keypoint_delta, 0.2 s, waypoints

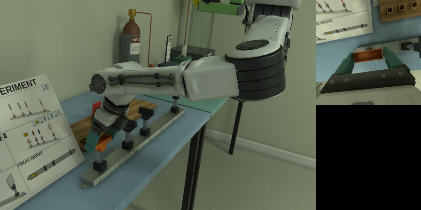R -133 425 744, -32 93 17, 46 0 89, 84. Base. Camera 541, 3 37 93, 100 -8 0

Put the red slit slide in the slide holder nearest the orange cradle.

R500493500497500494504500506 B500500500
